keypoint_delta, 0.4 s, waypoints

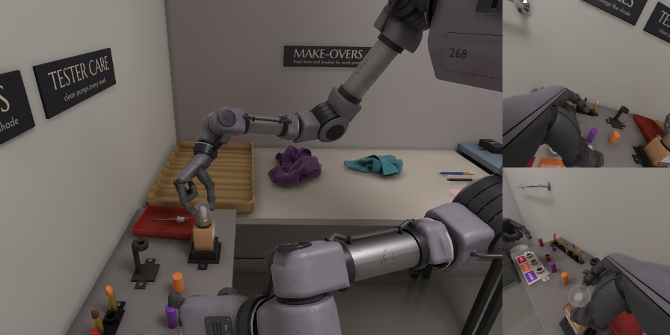R -122 438 677, 29 85 -44, -88 6 -47, 22, tips 19 17 125, 22 63 125, 5 45 63, -12 43 55, -28 40 51. L -75 428 393, -22 57 79, 96 0 27, 46, tips 15 -4 124, 24 -88 126, 5 -43 74, -11 -40 66, -27 -38 59. Base. Camera 574, 1 43 90, 100 -2 0

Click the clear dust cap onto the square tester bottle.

R502504499489500494515499509t500540487i497465482m500500500r500500500l500500500 L501500499504500502496500499t500500500i500500500m500500499r500500500l500500500 B500500500
